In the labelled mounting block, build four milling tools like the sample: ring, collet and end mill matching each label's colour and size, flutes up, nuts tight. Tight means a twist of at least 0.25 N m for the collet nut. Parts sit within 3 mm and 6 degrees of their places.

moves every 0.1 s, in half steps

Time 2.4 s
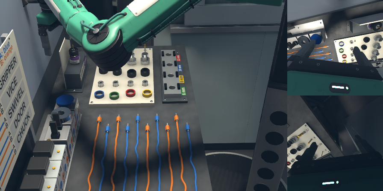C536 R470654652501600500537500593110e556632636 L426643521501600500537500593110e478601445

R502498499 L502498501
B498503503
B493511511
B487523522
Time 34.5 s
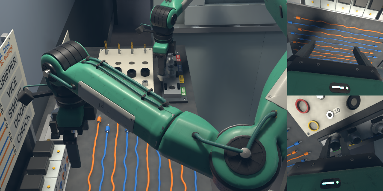C536 R517681541499600501526499597027e567605616 L463643401501600500501500600110e538602349

R545518468
R522514483
hold
hold
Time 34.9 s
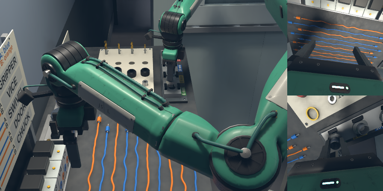C536 R522684536500600501526499597027e568608614 L463643401501600500501500600110e538602349

R502496501
hold
hold
R504498499
R506502498
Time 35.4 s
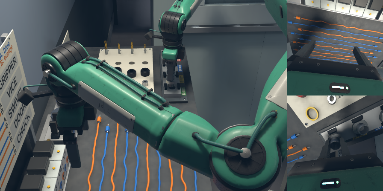C536 R523684537500600501526499597027e569608614 L463643401501600500501500600110e538602349

R508504500
R508506500
R506506500
R504506499
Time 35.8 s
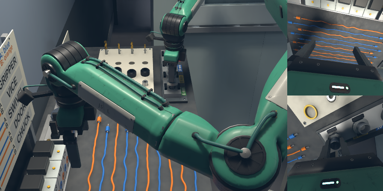C536 R524686536500600501526499597027e569609614 L463643401501600500501500600110e538602349

R502506499
R502508499
R504508499
R504508499
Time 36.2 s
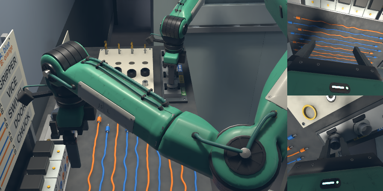C536 R524688536500600501526499597027e570610614 L463643401501600500501500600110e538602349

R504508499
R502508499
R502506499
R504506499
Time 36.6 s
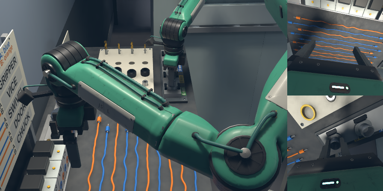C536 R524691537500600501526499597027e570611613 L463643401501600500501500600110e538602349

R504504499
hold
hold
R502496499500500500500
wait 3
R502498499500500500512
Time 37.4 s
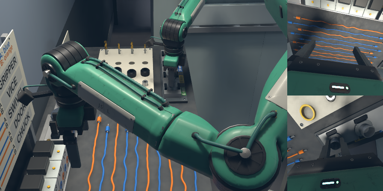C536 R524691536500600501526499597027e570611613 L463643401501600500501500600110e538602349

hold
hold
hold
R502490499500500500513
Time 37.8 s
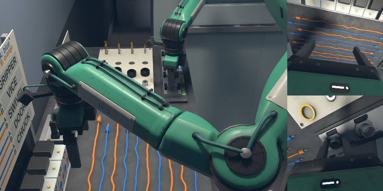C536 R524691536500600501526499597039e570611613 L463643401501600500501500600110e538602349

R502466499498500501500
R486452496
R454462484
R424490474
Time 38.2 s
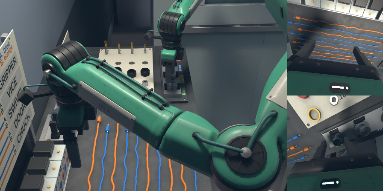C536 R519684535499600500526500597052e567610613 L463643401501600500501500600110e538602349

R408522469
R414542471
R437542477500500500500
R463532488
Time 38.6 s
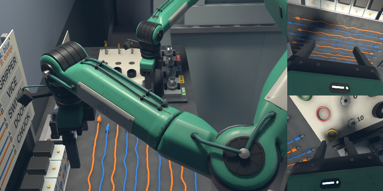C536 R502691529500600500526500597052e557616602 L462643401501600500501500600110e538602349

R486516496
hold
R502498499
hold
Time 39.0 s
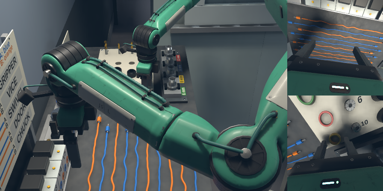C536 R500693528500600500526500597052e556617600 L463643401501600500501500600110e538602349

hold
R500514500e494500495
R501530502
R502528501
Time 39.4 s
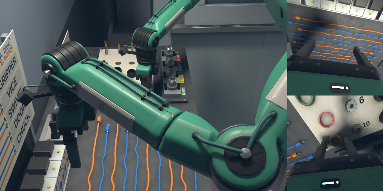C536 R499696529500600500526500597052e555618599 L463643401501600500501500600110e538602349

R504518499
hold
hold
R501500502500500500472
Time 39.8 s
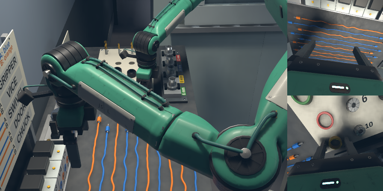C536 R500699528500600500526500597052e556619598 L463643401501600500501500600110e538602349

hold
R502500499
hold
R502496501
R506478505
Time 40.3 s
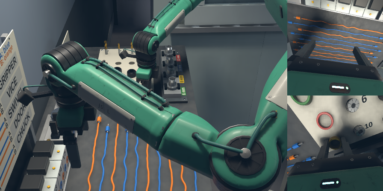C536 R500699529500600500526500597035e556618599 L463643401501600500501500600110e538602349

R512456513
R530448537
R549454561
R562464576
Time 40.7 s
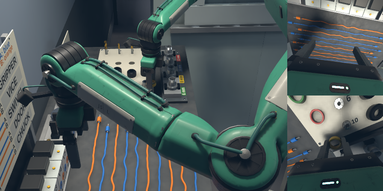C536 R505689536500600500526500597035e561613607 L462643401501600500501500600110e538602349

R565470579
R563474580
R560478576e550436556
R546488559
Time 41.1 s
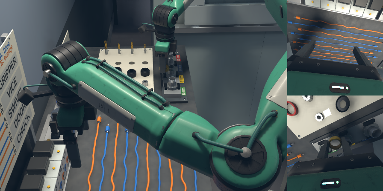C536 R518684552500600500526500597035e574600621 L463643401501600500501500600110e538602349

R533496540
R519500522
hold
hold
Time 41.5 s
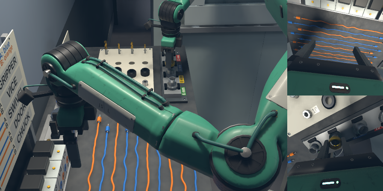C536 R522684558500600500526500597035e578595625 L463643401501600500501500600110e538602349

hold
R504500499
R508504498
R510506497
R508508498
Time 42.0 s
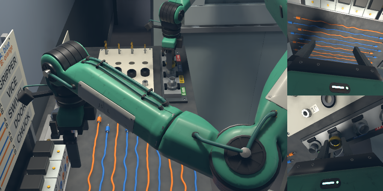C536 R523685558500600500526500597035e578595625 L463643401501600500501500600110e538602349

R504510501
R502510501
R502510499
R504510499
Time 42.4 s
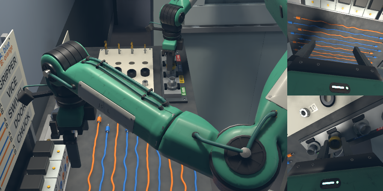C536 R523687558500600500526500597035e578596624 L463643401501600500501500600110e538602349

R504510499
R502510499
R502510499
R502510499
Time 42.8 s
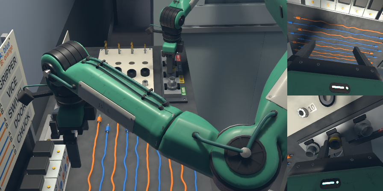C536 R524690558500600500526500597035e578598624 L463643401501600500501500600110e538602349

R502508499
R502508499
R502510499
R502510499
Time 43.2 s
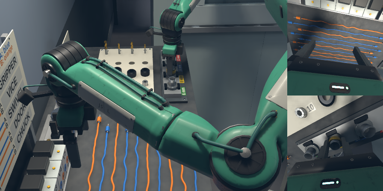C536 R524692558500600500526500597035e578599623 L463643401501600500501500600110e538602349

R502508499
hold
hold
R502498499
hold
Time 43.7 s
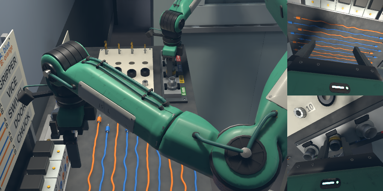C536 R524693558500600500526500597035e578599623 L463643401501600500501500600110e538602349

hold
hold
R502498499500500500513
hold
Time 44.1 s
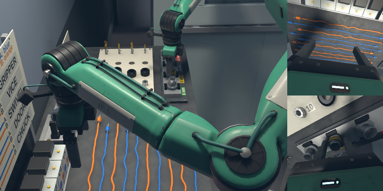C536 R524693558500600500526500597048e578599623 L463643401501600500501500600110e538602349

hold
hold
R502488499500500500504
R502464499
R491444492
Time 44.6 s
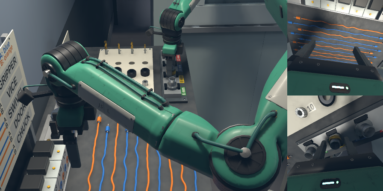C536 R524690558500600500526500597052e578598624 L463643401501600500501500600110e538602349

R467438474
R443454456
R423490443
R413518436
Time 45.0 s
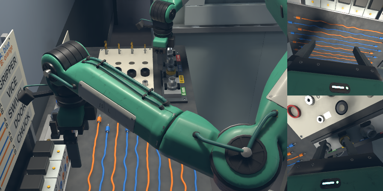C536 R512681550500600500526500597052e570602619 L463643401501600500501500600110e538602349

R410530433
R412530434501500502500e424548424
R414530435
R421528442
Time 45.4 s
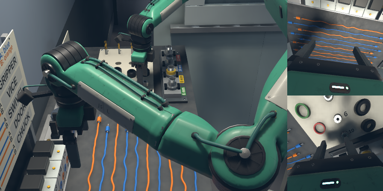C536 R493688536501600500526500597052e554613603 L462643401501600500501500600110e538602349

R441528455
R463524473
R486514489
hold
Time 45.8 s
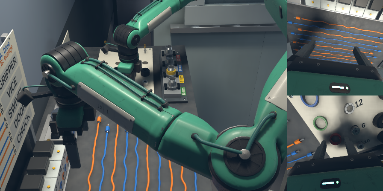C536 R484693529500600500526500597052e548617594 L462643401501600500501500600110e538602349

R502498501
hold
R502504499
R502520501
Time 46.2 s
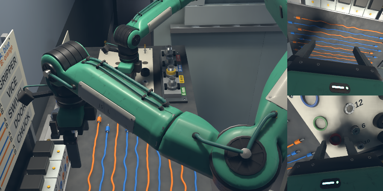C536 R484693529500600500526500597052e548617594 L463643401501600500501500600110e538602349

R503530503
R503526503
R502512501
R502504499
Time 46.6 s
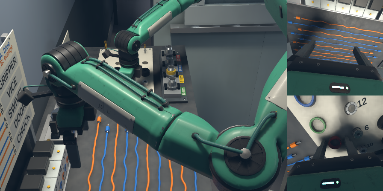C536 R484699530500600500526500597052e548619593 L463643401501600500501500600110e538602349

hold
hold
R502498501500500500472
hold
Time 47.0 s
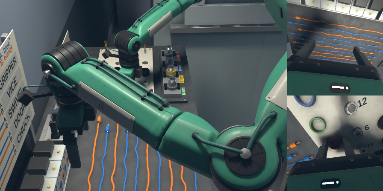C536 R484699530500600500526500597035e548619592 L463643401501600500501500600110e538602349

hold
hold
R502488501
R504464507
R514448525
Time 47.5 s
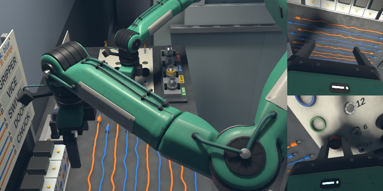C536 R484696530500600500526500597035e549618594 L463643401501600500501500600110e538602349

R534450559e528464559
R550464585e547456574
R556476600e558454577
R557486604e563452573
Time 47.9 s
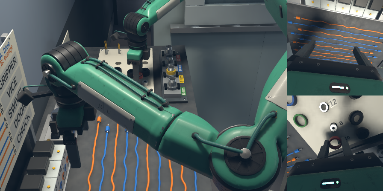C536 R493688546500600500526500597035e558609609 L463643401501600500501500600110e538601349

R557490602
R557488602
R556488600
R557488602
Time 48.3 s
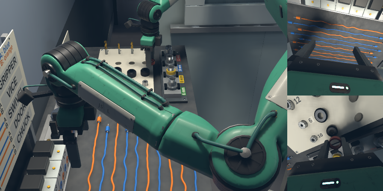C536 R505686568500600500526500597035e572597623 L463643401501600500501500600110e538602349

R558488600
R559488602
R556488600
R549492590
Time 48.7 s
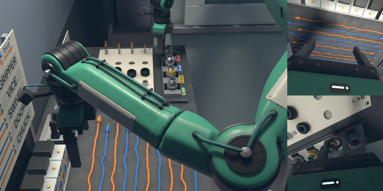C536 R516683589500600500526500597035e585581632 L463643401501600500501500600110e538602349

R540498572
R528502546
R514502521
hold
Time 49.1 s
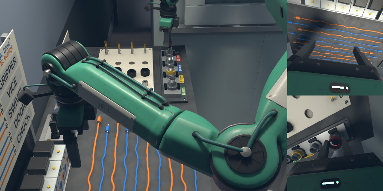C536 R522684600500600500526500597035e590574634 L463643401501600500501500600110e538602349

R502498499
hold
R504498499
R506502498
R508506498
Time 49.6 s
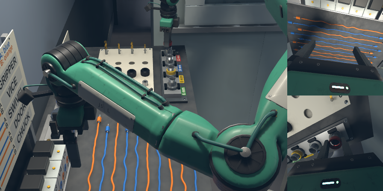C536 R523684600500600500526500597035e590574634 L463643401501600500501500600110e538602349

R508508498
R507510496
R503510497
R501508498
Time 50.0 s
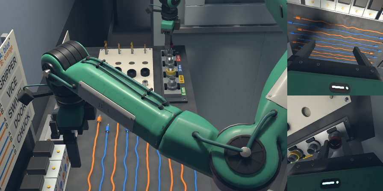C536 R524686600500600500526500597035e590575634 L463643401501600500501500600110e538602349

R502508499
R504510499
R502510499
R502508499
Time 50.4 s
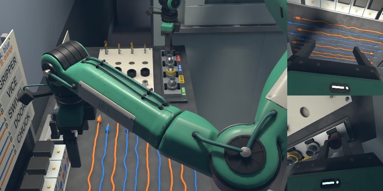C536 R524689600500600500526500597035e590577634 L463643401501600500501500600110e538602349

R502508499
R503510497
R501510498
R502510499
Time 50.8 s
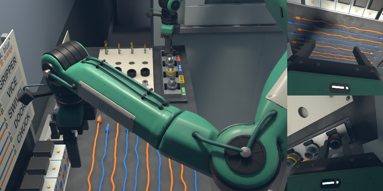C536 R523691600500600500526500597035e589579633 L463643401501600500501500600110e538602349

R502510499
R504508499
hold
hold
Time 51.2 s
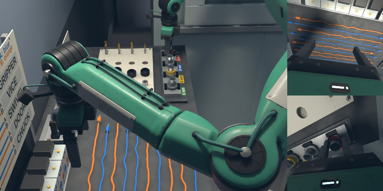C536 R523693600500600500526500597035e589580633 L463643401501600500501500600110e538602349

R502500499500500500513
hold
hold
hold
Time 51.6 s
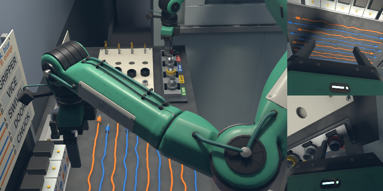C536 R524693600500600500526500597048e589580633 L463643401501600500501500600110e538602349

R501488498500500500504
R503464497
R497442490
R481430472
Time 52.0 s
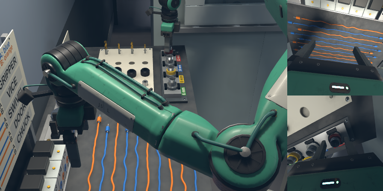C536 R523687600500600500526500597052e590576634 L463643401501600500501500600110e538602349

R464438448
R449470425e458542483
R439502414
R434514411
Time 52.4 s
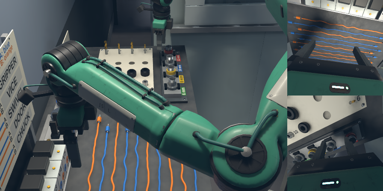C536 R513680586500600500526500597052e583582631 L463643401501600500501500600110e538601349

R436514410
R438512410
R438514410
R438516410
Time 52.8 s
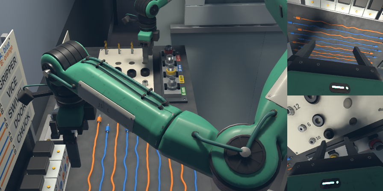C536 R499684567501600500526500597052e569598621 L463643401501600500501500600110e538601349

R437514412
R439514412e426546432
R439514412
R438514410
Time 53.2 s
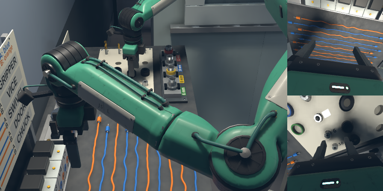C536 R486687548501600500526500597052e554609607 L463643401501600500501500600110e538602349

R439514412501500502500
R439514414
R446516422
R458518441
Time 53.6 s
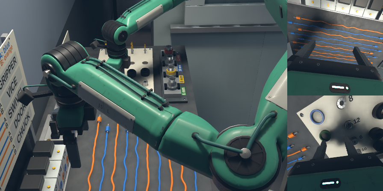C536 R472691530500600500526499597052e542615589 L463643401501600500501500600110e538602349

R475516466
R489508484
hold
hold
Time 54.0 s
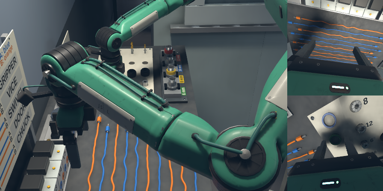C536 R469693525500600501526499597052e539617584 L463643401501600500501500600110e538602349

hold
hold
R502514499
R501530502
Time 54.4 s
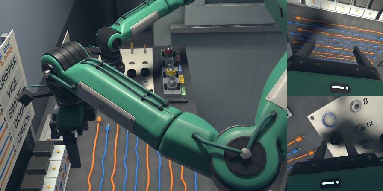C536 R469694526500600500526500597052e539617583 L463643401501600500501500600110e538602349

R502528501
R501516502
R502506501
hold
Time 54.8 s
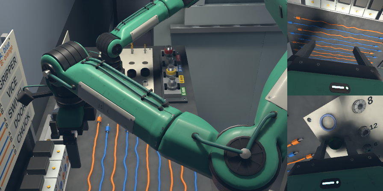C536 R469699526500600500526500597052e539619582 L463643401501600500501500600110e538602349

R504498501500500500472
hold
hold
hold
R502496501
